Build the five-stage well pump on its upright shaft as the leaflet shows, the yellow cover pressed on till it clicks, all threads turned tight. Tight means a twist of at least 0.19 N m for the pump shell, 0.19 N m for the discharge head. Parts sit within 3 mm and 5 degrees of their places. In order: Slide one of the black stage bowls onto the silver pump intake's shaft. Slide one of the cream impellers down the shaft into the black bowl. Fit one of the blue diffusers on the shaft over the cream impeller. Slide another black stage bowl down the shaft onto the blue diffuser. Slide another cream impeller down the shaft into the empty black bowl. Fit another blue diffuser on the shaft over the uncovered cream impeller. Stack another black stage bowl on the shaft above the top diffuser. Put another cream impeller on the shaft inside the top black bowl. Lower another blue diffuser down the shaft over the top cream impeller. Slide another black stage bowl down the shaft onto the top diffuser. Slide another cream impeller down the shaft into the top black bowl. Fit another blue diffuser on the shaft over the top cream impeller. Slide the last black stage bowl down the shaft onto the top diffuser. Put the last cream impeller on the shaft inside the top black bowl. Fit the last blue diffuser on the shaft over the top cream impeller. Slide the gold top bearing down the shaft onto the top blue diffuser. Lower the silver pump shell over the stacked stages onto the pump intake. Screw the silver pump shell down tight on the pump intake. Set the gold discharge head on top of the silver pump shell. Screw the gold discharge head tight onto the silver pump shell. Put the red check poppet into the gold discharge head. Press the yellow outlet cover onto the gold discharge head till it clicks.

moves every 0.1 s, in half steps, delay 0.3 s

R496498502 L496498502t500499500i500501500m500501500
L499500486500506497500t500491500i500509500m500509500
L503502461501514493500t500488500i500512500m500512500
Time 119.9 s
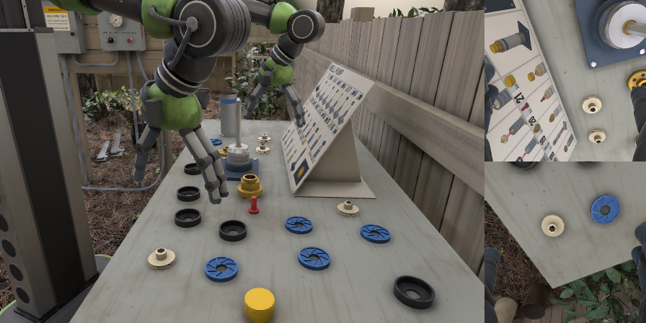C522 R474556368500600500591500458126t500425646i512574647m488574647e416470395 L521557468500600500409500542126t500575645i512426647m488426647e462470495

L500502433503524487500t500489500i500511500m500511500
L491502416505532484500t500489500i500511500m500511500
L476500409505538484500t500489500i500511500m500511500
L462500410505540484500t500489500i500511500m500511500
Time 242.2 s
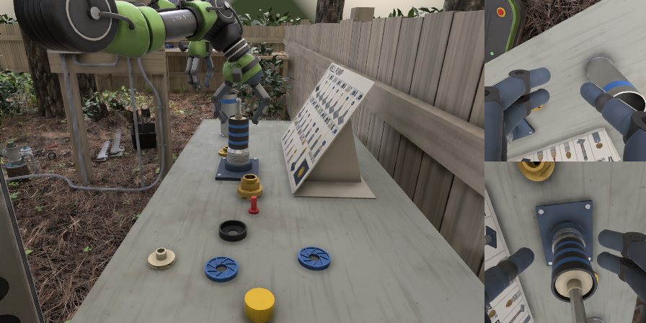C522 R498553451495600499400495507059t500462639i512538641m488538641e437497377 L466545533500600499557500582029t500524645i512477647m488477646e382497474

R559542383500514497500
R565538385498514499500
R569534383500514497500
R569530383500512497500
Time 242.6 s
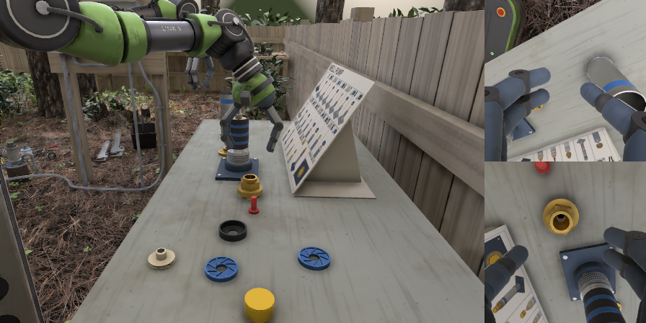C522 R505562426496600500402496517073t500454645i512545646m488545647e428496370 L466545533500600500557500582029t500524645i512477647m488477646e382497474

R564528379498512496500
R558528377498512496500
R551530374498512496500
R543532373499512494500
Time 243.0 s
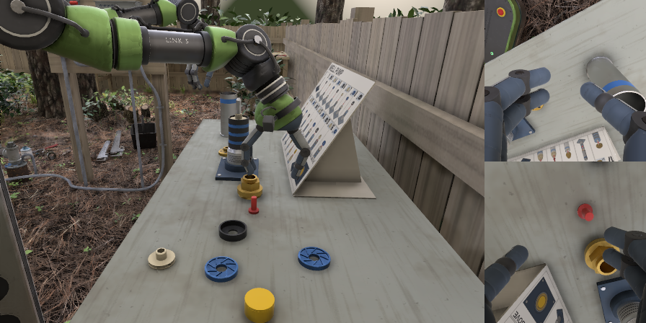C522 R517569406496600501403496525073t500454645i512545646m488545647e425496373 L466545533500600500557500582029t500524645i512477647m488477646e382497474

R534536376499510494500
R523540392499508494500
R515540414498506496500
R509528448
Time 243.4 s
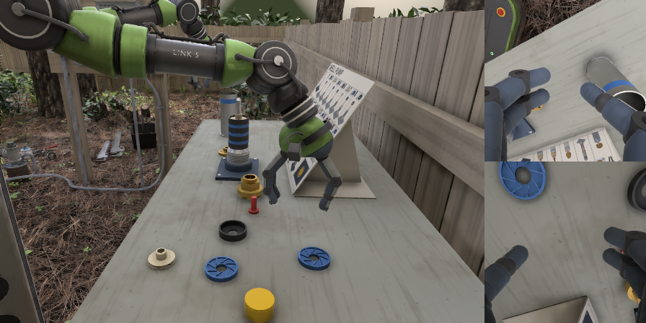C522 R527574384498600501405497532073t500454645i512545646m488545647e428497378 L466545533500600500557500582029t500524645i512477647m488477646e382497474

R503514474498502499500
hold
hold
hold
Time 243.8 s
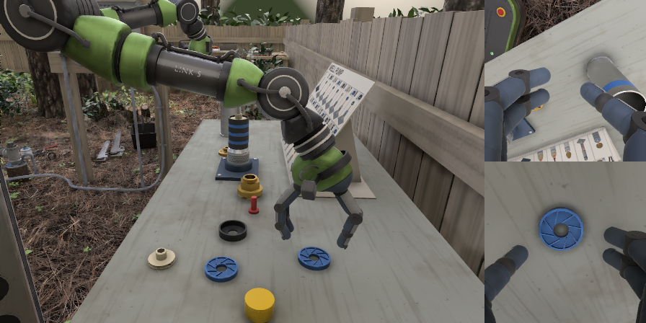C522 R530581369500600501407499536073t500454645i512545646m488545647e432497380 L466545533500600500557500582029t500524645i512477647m488477646e382497474

hold
hold
R499498502
hold
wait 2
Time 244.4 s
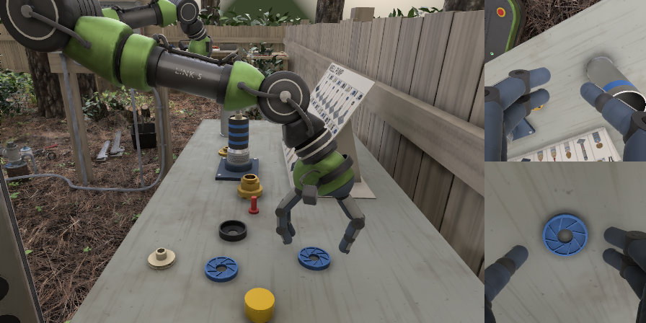C522 R530582367500600500407500536073t500454645i512545646m488545647e432497380 L466545533500600500557500582029t500524645i512477647m488477646e382497474

R497518500t500504496i500495495m500496496
R497536497t500506493i500494493m500495494
R497546497t500505493i500495493m500495493
R497542497498502499500t500504493i500496493m500496493
R498532499t500505493i500496493m500496493
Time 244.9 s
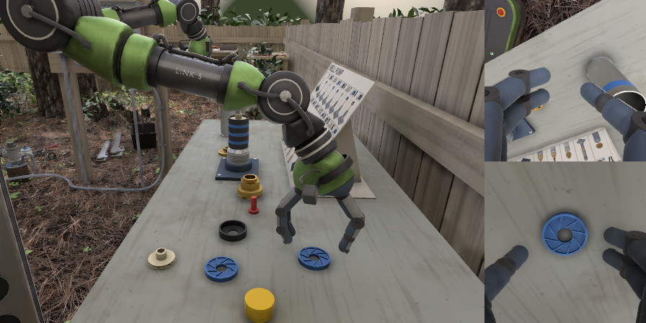C522 R530582368500600500407500536071t500456644i512543645m488543646e433497380 L466545533500600500557500582029t500524645i512477647m488477646e382497474

R497522500t500505493i500495493m500496493
Rt500505494i500495495m500496494
R497504500t500505497i500495497m500495496
Rt500505499i500496499m500495498
